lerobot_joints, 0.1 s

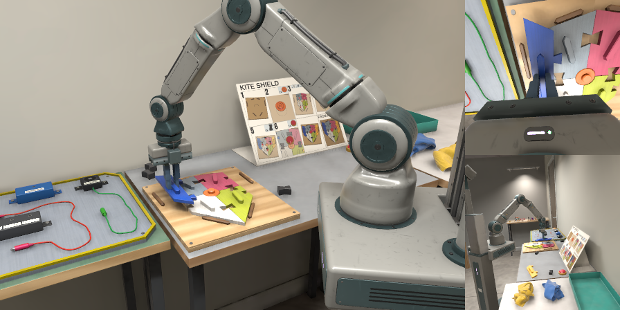R joints 20 45 -3 95 3 39 30, 570 -207 69, 0 -1 -100, -81 -58 0, 12. Torso joints 597. Base. Camera 238 807 569, 14 -92 -37, -99 -15 -1
{"j1.pos": 20.0, "j2.pos": 45.2, "j3.pos": -2.8, "j4.pos": 95.3, "j5.pos": 2.7, "j6.pos": 39.2, "j7.pos": 30.3, "grip.pos": 11, "t1.pos": 597.4, "forward.pos": 0.0, "left.pos": 0.0, "turn_left.pos": 0.0}

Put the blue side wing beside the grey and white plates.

{"j1.pos": 19.6, "j2.pos": 47.5, "j3.pos": -2.3, "j4.pos": 93.1, "j5.pos": 2.2, "j6.pos": 39.2, "j7.pos": 29.2, "grip.pos": 0, "t1.pos": 597.4, "forward.pos": -0.3, "left.pos": 0.0, "turn_left.pos": 0.0}
